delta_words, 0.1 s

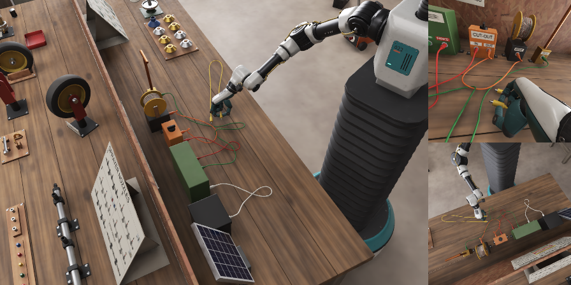R -35 1296 1207, 1 91 -41, -100 0 -2, 1, tips 18 35 106, 19 57 108, 7 44 63, -10 41 57, -21 40 52. Base. Camera 1313, -4 78 63, 100 5 0

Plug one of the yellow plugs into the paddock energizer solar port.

R right 5 up 16 near 8 cw 3 close 1t500503499i501496498m500501500r500502499l500501500 B500500500
